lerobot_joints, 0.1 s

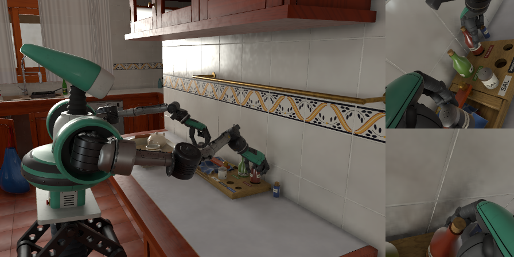R joints 81 9 -67 48 31 -68 85, 743 -77 82, 22 25 -94, 79 -62 2, 37, tips 15 19 124, 24 72 125, 6 71 125, -10 43 56, -22 42 51. L joints 85 54 -73 95 82 -52 3, 601 166 155, 12 -10 -99, -80 59 -16, 24, tips 15 -26 124, 24 -65 125, 7 -65 125, -10 -43 56, -22 -42 51. Torso joints 264. Base. Camera -87 -1137 591, 43 87 -23, 90 -45 -1
{"right_j1.pos": 80.6, "right_j2.pos": 8.9, "right_j3.pos": -67.0, "right_j4.pos": 48.2, "right_j5.pos": 31.2, "right_j6.pos": -68.1, "right_j7.pos": 85.2, "right_grip.pos": 38, "right_thumb_x.pos": 15.3, "right_thumb_y.pos": 19.4, "right_thumb_z.pos": 124.3, "right_index_x.pos": 23.7, "right_index_y.pos": 71.6, "right_index_z.pos": 125.3, "right_middle_x.pos": 6.1, "right_middle_y.pos": 70.9, "right_middle_z.pos": 125.2, "right_ring_x.pos": -9.7, "right_ring_y.pos": 43.1, "right_ring_z.pos": 55.6, "right_little_x.pos": -22.0, "right_little_y.pos": 41.8, "right_little_z.pos": 51.1, "left_j1.pos": 85.4, "left_j2.pos": 54.1, "left_j3.pos": -73.3, "left_j4.pos": 94.5, "left_j5.pos": 82.4, "left_j6.pos": -52.5, "left_j7.pos": 3.4, "left_grip.pos": 25, "left_thumb_x.pos": 14.7, "left_thumb_y.pos": -26.2, "left_thumb_z.pos": 124.3, "left_index_x.pos": 23.8, "left_index_y.pos": -64.8, "left_index_z.pos": 125.5, "left_middle_x.pos": 6.8, "left_middle_y.pos": -65.0, "left_middle_z.pos": 125.3, "left_ring_x.pos": -9.8, "left_ring_y.pos": -42.8, "left_ring_z.pos": 55.8, "left_little_x.pos": -21.9, "left_little_y.pos": -42.0, "left_little_z.pos": 50.7, "t1.pos": 263.5, "forward.pos": 0.0, "left.pos": 0.0, "turn_left.pos": 0.0}

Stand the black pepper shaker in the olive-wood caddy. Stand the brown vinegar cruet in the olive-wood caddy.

{"right_j1.pos": 80.3, "right_j2.pos": 8.8, "right_j3.pos": -67.1, "right_j4.pos": 47.9, "right_j5.pos": 31.0, "right_j6.pos": -67.7, "right_j7.pos": 85.4, "right_grip.pos": 23, "right_thumb_x.pos": 17.7, "right_thumb_y.pos": 41.5, "right_thumb_z.pos": 119.2, "right_index_x.pos": 22.7, "right_index_y.pos": 60.2, "right_index_z.pos": 123.3, "right_middle_x.pos": 5.9, "right_middle_y.pos": 60.5, "right_middle_z.pos": 122.1, "right_ring_x.pos": -9.9, "right_ring_y.pos": 42.9, "right_ring_z.pos": 55.7, "right_little_x.pos": -21.3, "right_little_y.pos": 41.0, "right_little_z.pos": 51.9, "left_j1.pos": 85.4, "left_j2.pos": 54.1, "left_j3.pos": -73.3, "left_j4.pos": 94.6, "left_j5.pos": 82.4, "left_j6.pos": -52.5, "left_j7.pos": 3.4, "left_grip.pos": 9, "left_thumb_x.pos": 17.6, "left_thumb_y.pos": -48.0, "left_thumb_z.pos": 117.4, "left_index_x.pos": 22.0, "left_index_y.pos": -52.9, "left_index_z.pos": 122.0, "left_middle_x.pos": 6.1, "left_middle_y.pos": -55.8, "left_middle_z.pos": 121.6, "left_ring_x.pos": -9.9, "left_ring_y.pos": -42.2, "left_ring_z.pos": 56.1, "left_little_x.pos": -21.6, "left_little_y.pos": -42.0, "left_little_z.pos": 50.6, "t1.pos": 263.6, "forward.pos": -0.1, "left.pos": -0.2, "turn_left.pos": 0.0}
